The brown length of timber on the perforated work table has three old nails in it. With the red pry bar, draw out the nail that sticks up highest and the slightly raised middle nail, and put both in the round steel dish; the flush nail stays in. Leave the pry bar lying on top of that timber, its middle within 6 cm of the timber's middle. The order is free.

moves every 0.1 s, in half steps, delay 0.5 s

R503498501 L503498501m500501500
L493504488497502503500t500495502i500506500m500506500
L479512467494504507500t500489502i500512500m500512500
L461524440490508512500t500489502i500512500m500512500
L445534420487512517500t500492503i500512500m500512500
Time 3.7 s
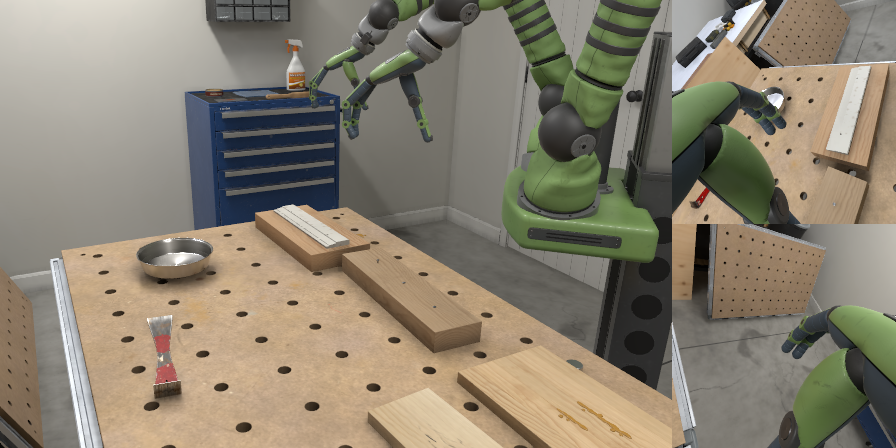C520 R503559646500600500404500529118t515472641i523610644m506610644e610469675 L526553517500600500596500471118t515527641i523390644m506390644e637463523

L436542406486514520500t500490500i500512500m500512500
L431544400484514521500t500492499i500512500m500512500
L430546396484514521500i500512500m500512500
L430546396482514521500t500495500i500512500m500512500
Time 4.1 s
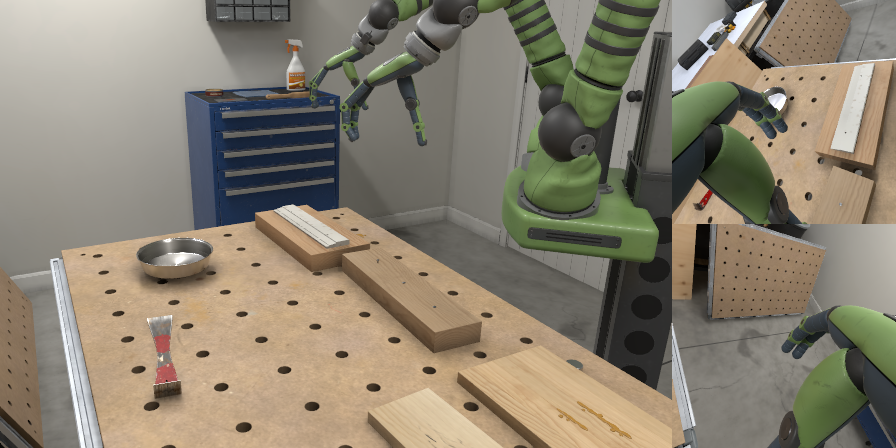C520 R502559646500600500404500529118t515472641i523610644m506610644e610469675 L523555513497600497595502469102t515517643i523401644m506401644e634463520

L430546396483516523500t500492499i500512500m500512500
L432546395481516524500t500491500i500512500m500512500
L431544393481514524500t500493501i500512500m500512500e350520525
L428542392481514524500t500490501i500512500m500512500
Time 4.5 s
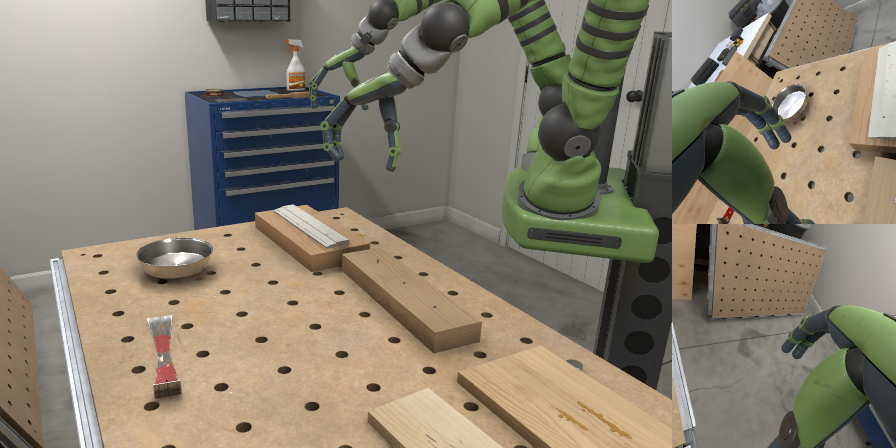C520 R502559645500600500404500529118t515472641i523610644m506610644e610469675 L512561498487599491592509462080t515509644i523414644m506414644e625465514

L428544392481514524500t500490501i500505500m500506500
L428546392483514523500t500489501i500506500m500505500
L429546394483514523500t500488501m500504500
L430546396483514523500t500488501m500503500
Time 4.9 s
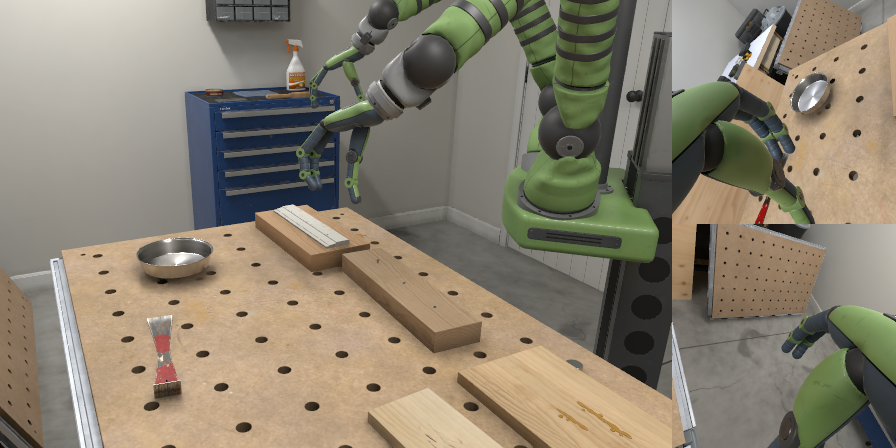C520 R502559645500600500404500529118t515472641i523610644m506610644e610469675 L499570480474595484586516452058t515502645i523430644m506430644e606467512

L430546396483516523500t500488500
L430546396483516523500t500494501i499505498m500503499
L430550396482514521500t499500500i500500499m501500500
L430554398484512521500t500499500i500501500m500501500
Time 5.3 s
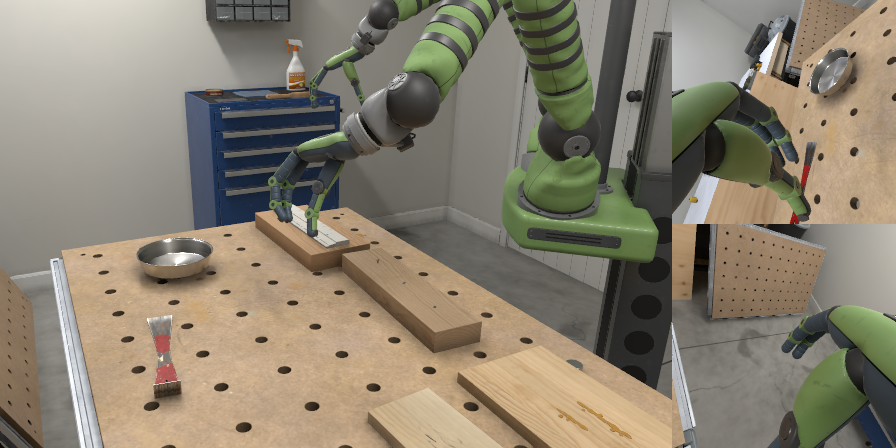C520 R502559645500600500404500529118t515472641i523610644m506610644e610469675 L484578459459588477579522442033t515488646i523440644m506440644e575477513

L435564405485510518500t500489500i500504499m500502499
L440570413488508515500t500499500i500499501m500499500e451638437
L450576427493506511500t500498500i499500500m500500499
L458574439t500504499i500496501m500498501
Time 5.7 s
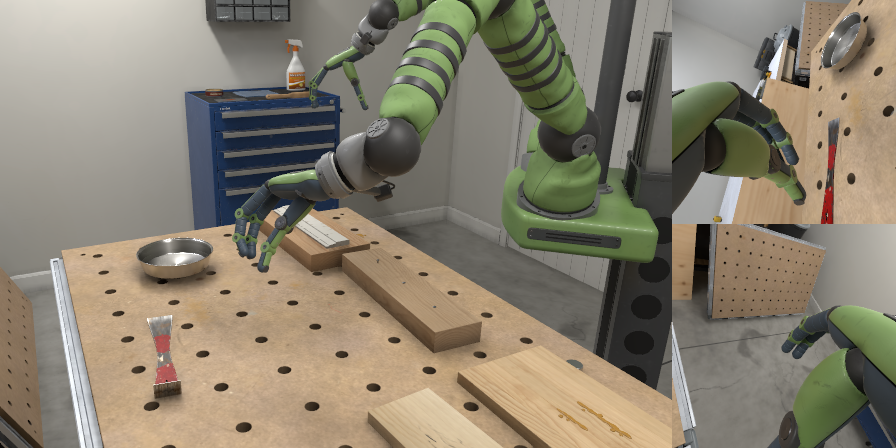C520 R502559645500600500404500529118t515472641i523610644m506610644e610469675 L473585443448581474571525434020t515478647i523444643m506443643e562490506

L468566454
L476556464
L484538478
L493520488
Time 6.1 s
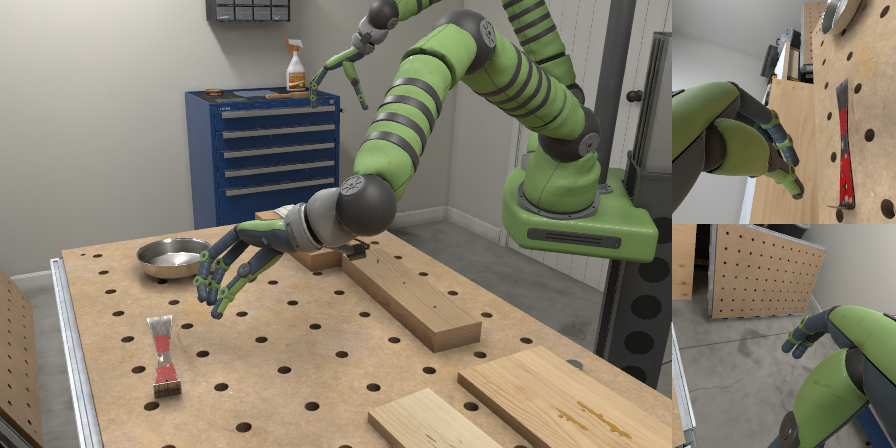C520 R502559645500600500404500529118t515472641i523610644m506610644e610469675 L461596426439574472564526428016t515474647i523444643m506443643e552512495

L499504496498500501500
hold
hold
hold
